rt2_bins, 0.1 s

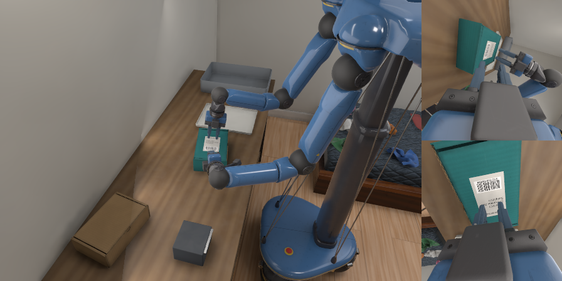R 543 -4 122, 12 1 -99, 99 10 12, 28. L 517 184 151, 28 -88 -37, 11 -36 93, 30. Base. Camera 354 1120 1004, 14 -77 -63, -98 -18 1

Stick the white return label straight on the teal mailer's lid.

0 127 112 133 129 121 128 157 128 128 128 128 128 128 173 128 128 128
